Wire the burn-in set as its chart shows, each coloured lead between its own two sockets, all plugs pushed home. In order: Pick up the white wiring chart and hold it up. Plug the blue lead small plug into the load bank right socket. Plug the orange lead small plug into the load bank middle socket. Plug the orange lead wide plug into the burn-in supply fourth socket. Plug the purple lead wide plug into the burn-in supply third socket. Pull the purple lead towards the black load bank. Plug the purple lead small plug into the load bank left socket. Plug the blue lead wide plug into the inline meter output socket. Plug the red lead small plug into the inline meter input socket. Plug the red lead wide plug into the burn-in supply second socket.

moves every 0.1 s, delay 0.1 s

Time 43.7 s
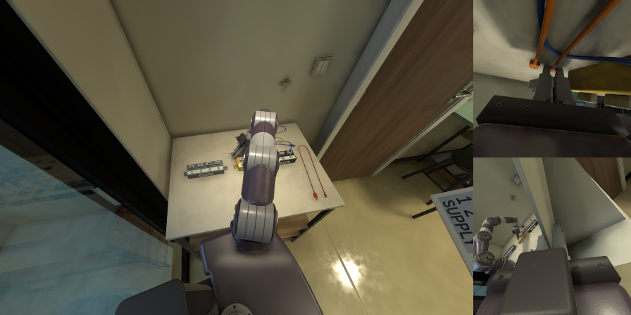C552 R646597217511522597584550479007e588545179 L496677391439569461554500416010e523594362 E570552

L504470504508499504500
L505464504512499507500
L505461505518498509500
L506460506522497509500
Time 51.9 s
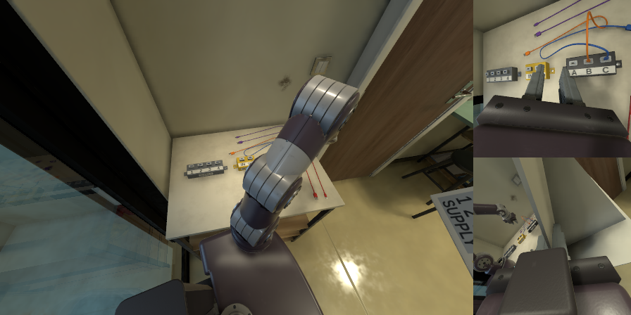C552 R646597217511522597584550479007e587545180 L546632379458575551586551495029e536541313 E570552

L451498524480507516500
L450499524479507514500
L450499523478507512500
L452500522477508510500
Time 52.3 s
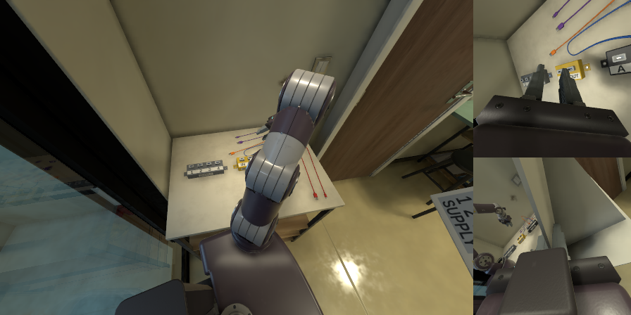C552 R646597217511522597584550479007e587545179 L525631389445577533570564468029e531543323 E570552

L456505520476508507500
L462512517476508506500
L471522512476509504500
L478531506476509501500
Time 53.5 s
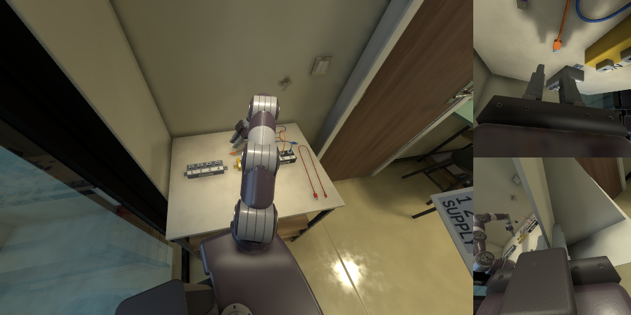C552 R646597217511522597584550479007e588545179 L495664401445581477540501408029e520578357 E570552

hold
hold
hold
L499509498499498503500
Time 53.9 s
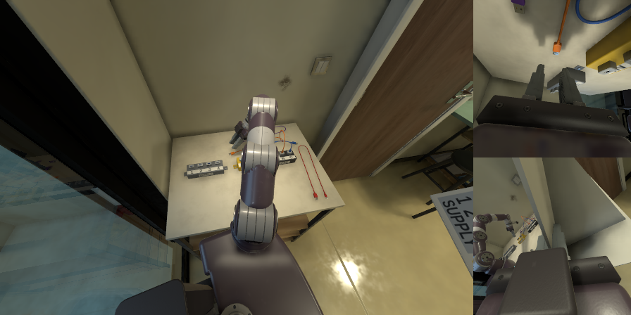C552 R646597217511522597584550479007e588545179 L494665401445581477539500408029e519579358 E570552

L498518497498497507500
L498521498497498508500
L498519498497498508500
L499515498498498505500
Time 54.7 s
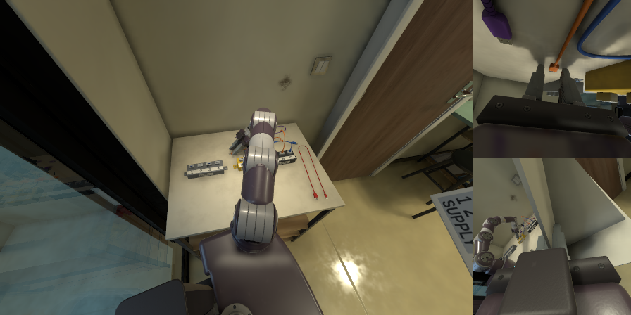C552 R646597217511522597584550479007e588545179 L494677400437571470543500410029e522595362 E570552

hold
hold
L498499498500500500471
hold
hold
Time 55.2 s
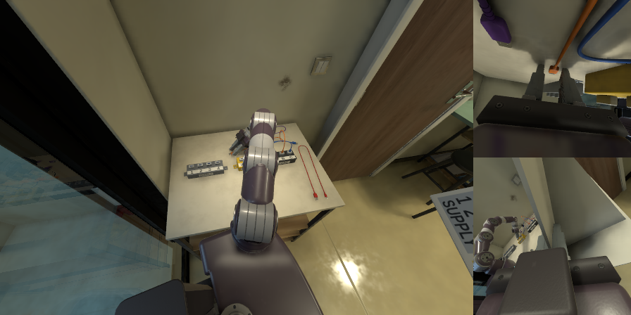C552 R646597217511522597584550479007e588545179 L493677400436571470543500410024e522596362 E570552

hold
hold
hold
L498493498501500499500
L497486497503500498500
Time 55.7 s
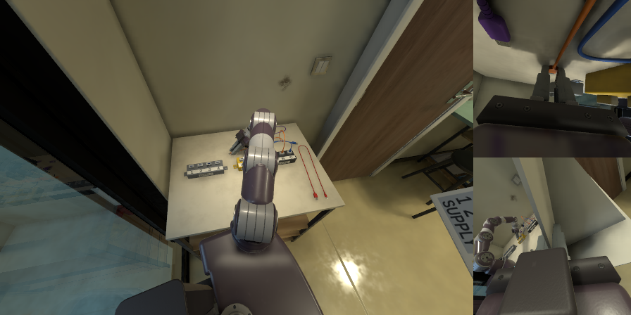C552 R646597217511522597584550479007e588545179 L493677399436571470543500410014e522595362 E570552

L496480496507499496500
L496477494512499493500
L497475495518498490500
L497475496522496487500
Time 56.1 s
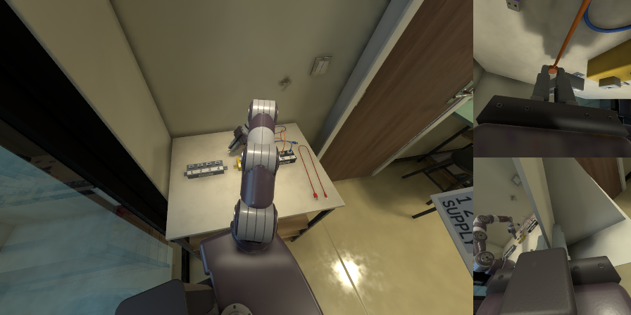C552 R646597217511522597584550479007e588545179 L492669398443580481544511411014e520581358 E570552

L497477495523494485500
L497479494523492485500
L495484491522491485500
L494490488521490485500
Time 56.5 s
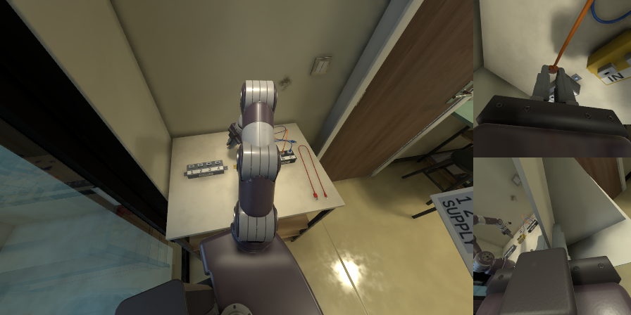C552 R646597217511522597584550479007e588545179 L491659396462592508557530424014e513559345 E570552

L494495486519489485500
L493497485518488484500
L492498484518487484500
L492497484518486484500
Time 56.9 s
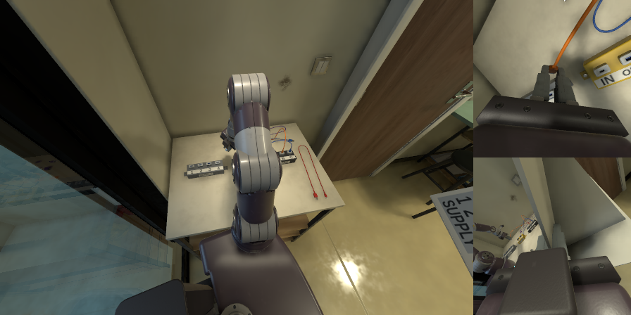C552 R646597217511522597584550479007e588545179 L488657390480593531577534446014e505549333 E570552

L492497483518485485500
L492497483517485485500
L492497483516485484500
L492498484516484485500
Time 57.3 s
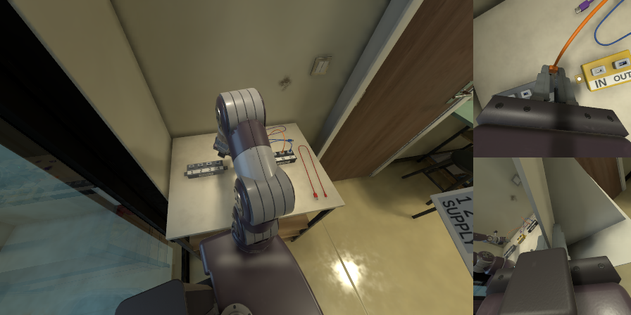C552 R646597217511522597584550479007e588545180 L484656384492585552593525474014e501549318 E570552

Re500501499 L491501487516483485500e491506488
L490504488515484485500e485507500
L489508490514485485500e482511506
L490510492513486487500
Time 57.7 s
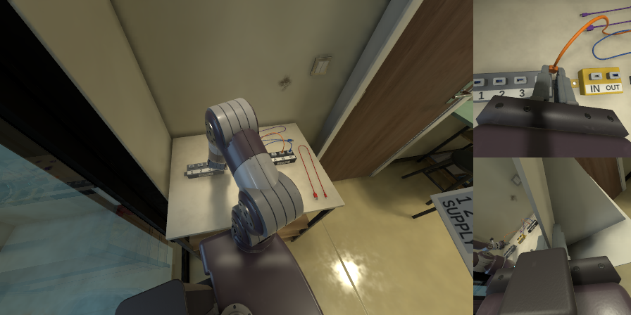C552 R646597217511522597584550479007e588545180 L480657378495571570600505502014e496552312 E570552

L491510493509489490500
L493508495506493493500
L497504497503496497500
L499501499
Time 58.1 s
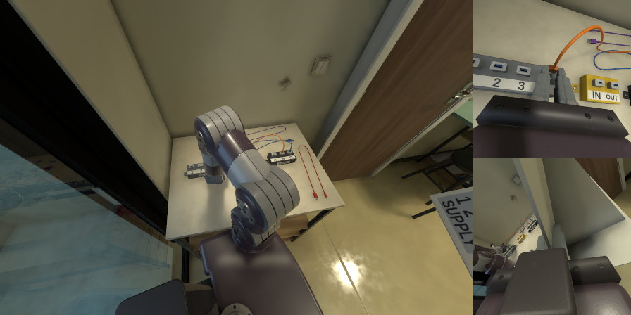C552 R646597217511522597584550479007e588545180 L476661375494563578598489516014e490558315 E570552

hold
hold
L499500500
L497501501501500500500
L495502501502499500500
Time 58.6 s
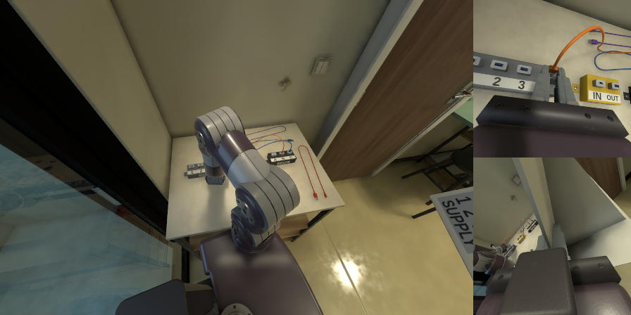C552 R646597217511522597584550479007e588545180 L476661375493563578598490517014e490558315 E570552

L496503501
L499504500501499500500
L500504500
L500500500
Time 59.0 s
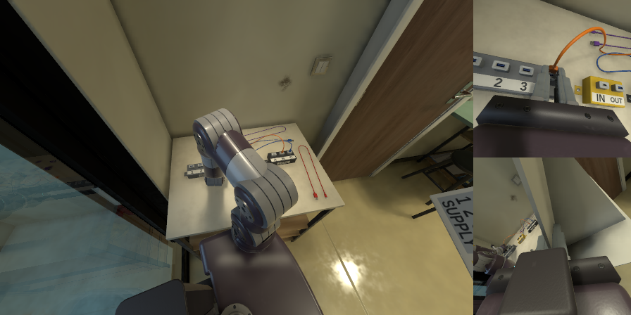C552 R646597217511522597584550479007e588545180 L475663375492561579598490518014e489561316 E570552

hold
hold
hold
hold
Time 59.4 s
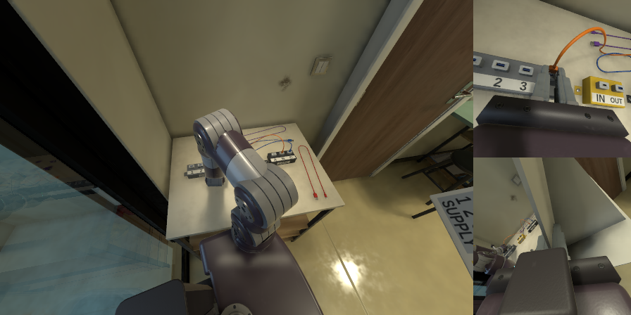C552 R646597217511522597584550479007e588545180 L475663375492561579598490518014e489560316 E570552

hold
L500501499
hold
L500502498
L500502496
L500502495
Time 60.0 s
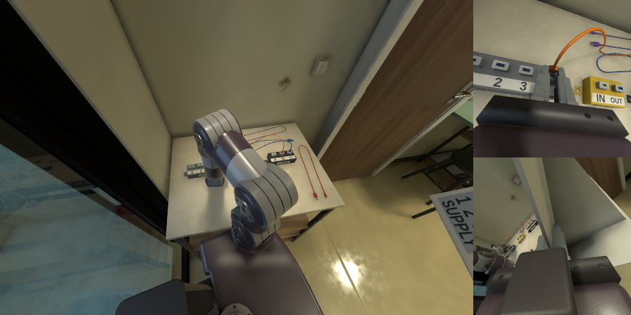C552 R646597217511522597584550479007e588545180 L475663375492560580598490518014e489561316 E570552

L500502496498500500500
L498501498496500500500
L496501499494500499500
L495501501493500501500
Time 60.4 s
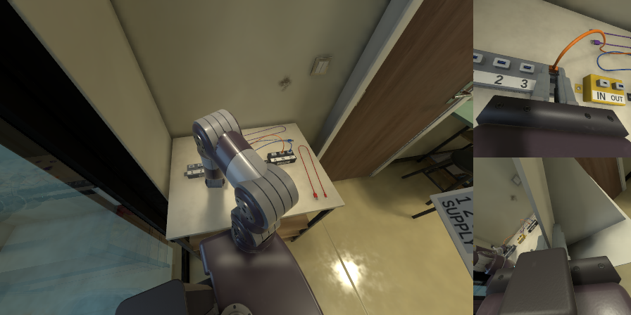C552 R646597217511522597584550479007e588545180 L475663374492562578598490518014e488560315 E570552

L496501502492500504500
L497501502494500507500
L499502503498500507500
L499503503499499504500
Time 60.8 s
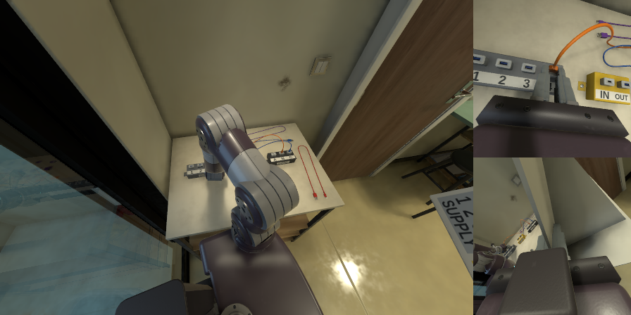C552 R646598217511522597584550479007e587545180 L474663374489569571598497518014e491558316 E570552

L500504502
L500504502500500500500
hold
hold
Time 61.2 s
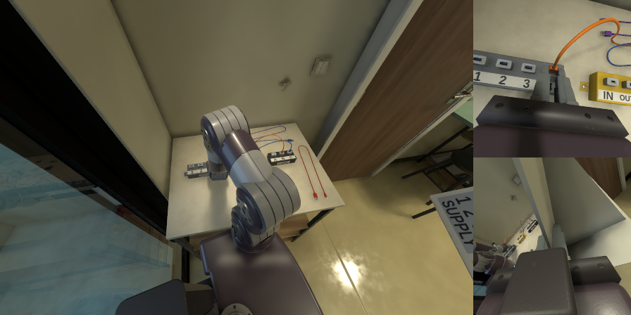C552 R646597217511522597584550479007e588545180 L475664375486569571598500519014e493558316 E570552

L499505502
L499508502
L499510502
L499511502
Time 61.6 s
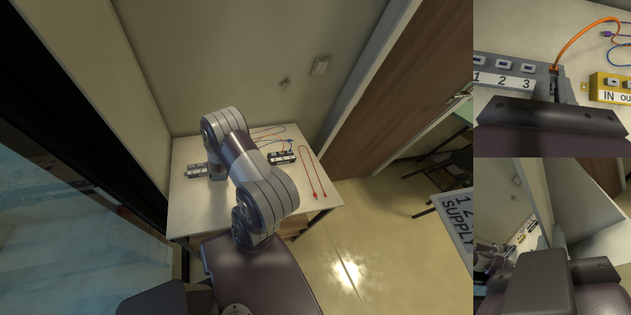C552 R646598217511522597584550480007e588545180 L475665375486568572598500519014e492559317 E570552

L499510502
L499509501
hold
hold
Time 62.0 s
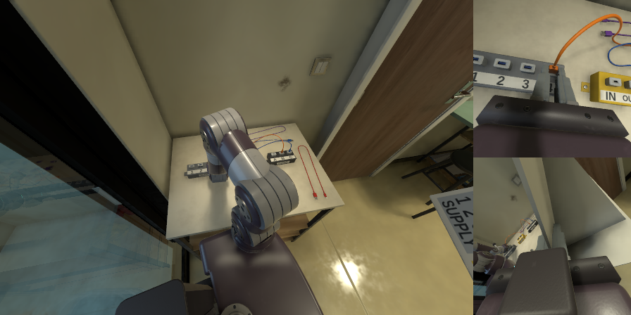C552 R646598217511522597584550480007e588545181 L474666376486567573598500519014e491561318 E570552

L500504501498500499500
L500500500500500499510
R499498501 L500499500500500500504
L500497499
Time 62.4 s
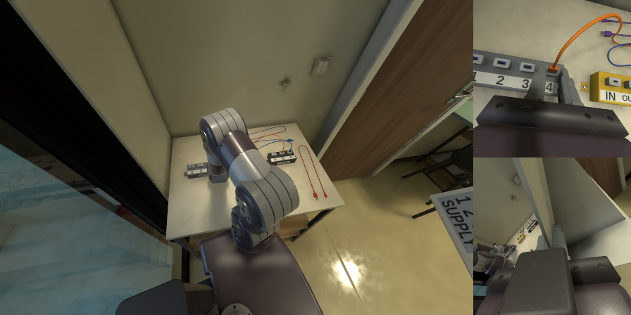C552 R646597217511522597584550479007e588545179 L475666375486567573598500519024e492560316 E570552

L501492494500500500500
L501486489500499501510
Re501502499 L502479485499500503500e508479485
Re501503499 L504473482498503505500e509472483
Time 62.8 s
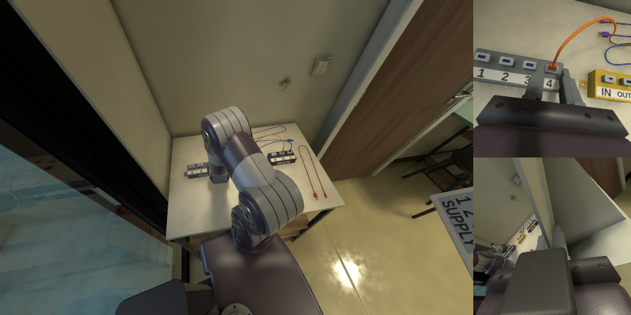C552 R646597217511522597584550479007e588545180 L476661371485567572598501519028e494557313 E570552

Re501503499 L507467484494507508500e513465480
Re500503499 L509462488491511510500e519461476
L511459492490514512500
L512459497491517514500
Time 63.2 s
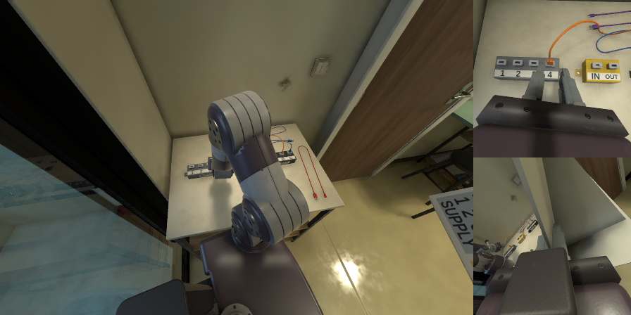C552 R646598217511522597584550479007e588547180 L479646365484572567599516506028e500543304 E570552

L514466506492519515500
L515474517492520515500
L515485530491521515500
L516495540491522515500
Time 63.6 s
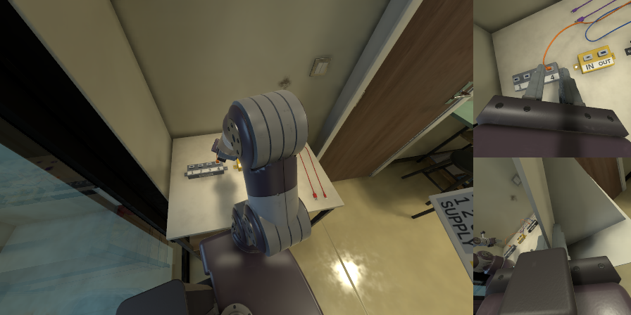C552 R646598217511522597584550479007e587547180 L486633369485577562590537475028e509535292 E570552

L517500544491521515500
L516500545491519515500
L516500545491518515500
L515500545489517515500
